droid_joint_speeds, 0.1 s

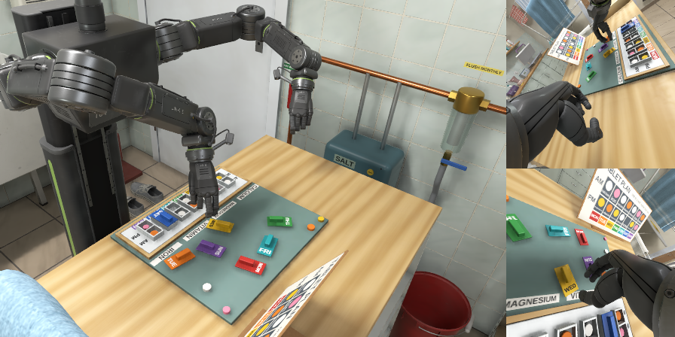R joints 112 9 -124 110 77 -78 139, 463 -35 70, -6 4 -100, 79 -61 -7, 23, tips 13 22 104, 20 57 105, 5 57 105, -8 34 55, -18 33 50. L joints 113 78 -118 106 117 -54 -43, 469 316 131, 0 0 -100, -50 87 0, 10, tips 15 -24 91, 15 -55 92, 5 -36 62, -8 -34 55, -18 -33 50. Torso joints 697. Base. Camera 967 -589 699, -47 68 -57, 80 60 5

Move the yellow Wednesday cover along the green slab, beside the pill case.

[0.12, -0.48, -0.35, -0.63, 0.90, 0.16, 0.56, 0.72, 0.000, 0.000, 0.000, 0.000, 0.000, 0.000, 0.000, 0.000, 0.000, 0.000, 0.000, 0.000, 0.000, 0.000, 0.000, 0.00, 0.00, 0.00, 0.00, 0.00, 0.01, 0.00, 0.88, 0.000, 0.000, 0.000, 0.000, 0.000, 0.000, 0.000, 0.000, 0.000, 0.000, 0.000, 0.000, 0.000, 0.000, 0.000, 0.003, 0.000, 0.000, 0.00]
